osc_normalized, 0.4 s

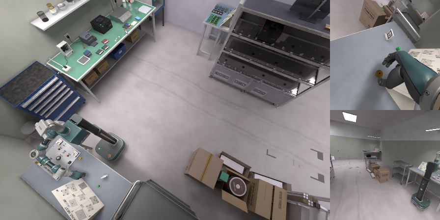R 355 231 908, 0 0 -100, -27 96 0, 45, tips 15 17 124, 24 77 125, 6 76 125, -10 41 66, -21 40 59. Base. Camera -134 1008 2585, -36 -21 -91, -52 85 1

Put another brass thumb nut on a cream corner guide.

[0.003, -0.006, -0.149, 0.000, 0.000, 0.000, 0.07, 0.000, 0.000, 0.000, 0.000, 0.000, 0.000, 0.000, 0.000, 0.000, 0.000, 0.000, 0.000, 0.000, 0.000, 0.000, 0.000, 0.000, 0.000]
